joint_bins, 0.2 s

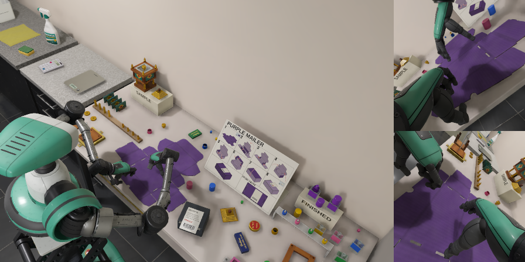R joints 68 27 -67 81 89 -69 -46, 509 -5 905, 0 -3 -100, -1 100 -3, 96, tips 15 -12 123, 21 106 124, 4 106 125, -13 107 122, -28 104 102. L joints 82 37 -108 136 23 -93 107, 359 48 882, 10 1 -99, -99 -4 -10, 29, tips 16 -16 109, 16 -75 107, 6 -43 74, -10 -40 66, -21 -39 60. Torso joints 280. Base. Camera -49 -924 2267, 47 53 -71, 79 -62 5

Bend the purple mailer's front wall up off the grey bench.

127 128 128 128 128 129 128 255 128 128 128 128 128 128 128 128 128 128 128 128 128 128 128 126 127 127 126 125 129 128 76 128 129 126 127 125 129 128 127 128 128 128 129 128 128 128 128 128 128 128
